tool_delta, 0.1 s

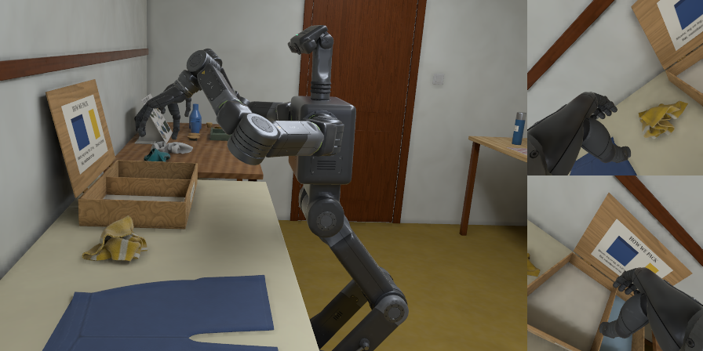R -309 254 1926, -9 100 0, -99 -9 -7, 70, tips 15 4 124, 21 89 125, 4 89 126, -13 90 122, -28 92 108. L -278 254 1458, -8 100 -1, 99 8 7, 70, tips 15 -4 124, 21 -89 126, 4 -89 125, -13 -90 121, -27 -91 108. Base. Camera 1447, 1 24 97, 100 -5 0

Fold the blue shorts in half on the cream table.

R499500500500500500499t500500500i500500500m500500500r500500500l500500500 L501500500500500500499t500500500i500500500m500500500l500500500 B484535501
